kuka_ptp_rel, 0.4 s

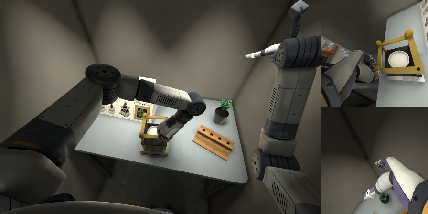R joints 47 13 -6 109 -5 -95 84, 678 -271 1321, 74 34 -57, 42 -91 0, 96, tips 15 -12 123, 21 106 124, 4 106 125, -13 107 122, -28 104 102. L joints 83 7 -108 83 98 -105 -159, 441 50 1008, 0 0 -100, 55 -84 0, 12, tips 28 -34 123, 22 -66 127, 4 -55 124, -10 -42 57, -20 -36 59. Torso joints 859. Base. Camera 127 15 1568, 65 13 -75, 19 -98 0

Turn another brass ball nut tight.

R: PTP_REL {A1 -0.07, A2 0.00, A3 0.01, A4 0.02, A5 -0.01, A6 0.05, A7 0.01}
L: PTP_REL {A1 -2.59, A2 2.81, A3 4.05, A4 -4.18, A5 6.43, A6 1.76, A7 14.47}
L: GRIP(31.2)
L: SET_thumb({thumb_x -6.6, thumb_y 14.0, thumb_z 1.7})
L: SET_index({index_x 1.7, index_y -9.9, index_z -0.3})
L: SET_middle({middle_x 0.7, middle_y -17.0, middle_z 1.7})
L: SET_ring({ring_x 0.1, ring_y 1.0, ring_z 4.7})
L: SET_little({little_x -1.2, little_y -2.0, little_z 0.0})
